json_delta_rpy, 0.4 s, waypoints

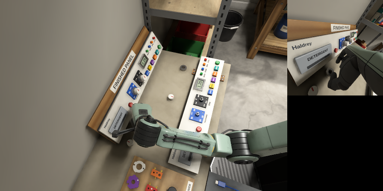R 675 -144 903, 19 0 -98, 1 -100 0, 23, tips 22 27 128, 23 85 130, 8 52 90, -13 48 80. Camera 562 160 1646, 10 -51 -85, -99 -2 -10

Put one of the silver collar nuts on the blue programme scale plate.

{"arm": {"position": {"x": 5.1, "y": -1.5, "z": -38.5}, "rotation": {"roll": 0.1, "pitch": -0.7, "yaw": -6.3}, "thumb": {"thumb_x": 0.1, "thumb_y": -0.4, "thumb_z": 0.0}, "index": {"index_x": -0.1, "index_y": 0.7, "index_z": 0.2}, "middle": {"middle_x": 0.0, "middle_y": 0.4, "middle_z": 0.0}, "ring": {"ring_x": -0.4, "ring_y": 0.0, "ring_z": 0.2}}}
